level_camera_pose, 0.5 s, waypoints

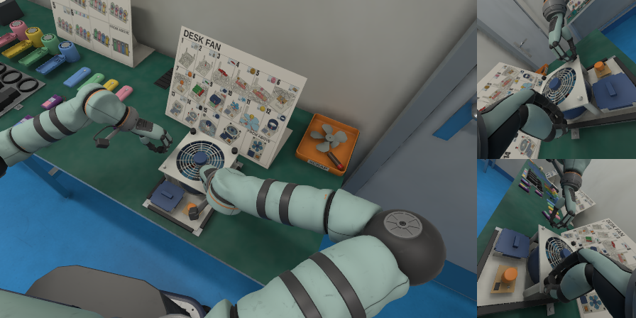R -49 636 321, -2 100 5, -39 -5 92, 8, tips 13 27 104, 17 51 106, 3 44 105. L -197 633 439, 4 100 1, -100 4 -7, 10, tips 13 -29 105, 18 -52 105, 3 -51 105. Base. Camera 738, 4 84 55, 100 -4 0
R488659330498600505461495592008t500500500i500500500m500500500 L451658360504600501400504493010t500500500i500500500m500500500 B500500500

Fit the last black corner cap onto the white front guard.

R488659330498600505461495592000t502512497i499489496m501499499 L456656347504600500400504502000t501488496i500507498m501504499
